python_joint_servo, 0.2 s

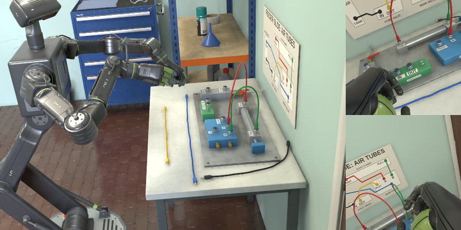R joints 69 54 -55 129 28 -76 128, 536 -161 1158, 63 61 -48, 74 -67 11, 12, tips 18 28 107, 17 66 108, 6 43 74, -10 40 66, -22 39 59. L joints 70 43 -67 96 59 -66 57, 569 142 964, -6 -30 -95, -100 0 6, 11, tips 17 -29 107, 17 -65 108, 7 -43 74, -10 -40 66, -21 -39 59. Torso joints 425. Base. Camera 497 -1772 1802, 2 89 -46, 99 -6 -8
right.servo_j([1.204, 0.951, -0.965, 2.259, 0.489, -1.330, 2.235])
right.gripper.move(0.012)
right.move_thumb(0.018, 0.028, 0.107)
right.move_index(0.017, 0.066, 0.108)
right.move_middle(0.006, 0.043, 0.074)
right.move_ring(-0.010, 0.040, 0.066)
right.move_little(-0.022, 0.039, 0.059)
left.servo_j([1.217, 0.750, -1.175, 1.680, 1.037, -1.158, 1.003])
left.gripper.move(0.011)
left.move_thumb(0.017, -0.029, 0.107)
left.move_index(0.017, -0.065, 0.108)
left.move_middle(0.007, -0.043, 0.074)
left.move_ring(-0.010, -0.040, 0.066)
left.move_little(-0.021, -0.039, 0.059)
torso.move(0.425)
base.move(0.000, 0.000, 0.000)

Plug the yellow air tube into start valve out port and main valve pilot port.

right.servo_j([1.203, 0.946, -0.968, 2.250, 0.488, -1.325, 2.232])
right.move_index(0.018, 0.067, 0.108)
right.move_middle(0.006, 0.044, 0.074)
right.move_ring(-0.010, 0.041, 0.065)
right.move_little(-0.021, 0.039, 0.059)
left.servo_j([1.217, 0.746, -1.176, 1.669, 1.039, -1.155, 0.998])
left.move_thumb(0.018, -0.029, 0.107)
left.move_middle(0.007, -0.044, 0.073)
left.move_little(-0.022, -0.039, 0.059)
base.move(-0.039, -0.003, -0.023)
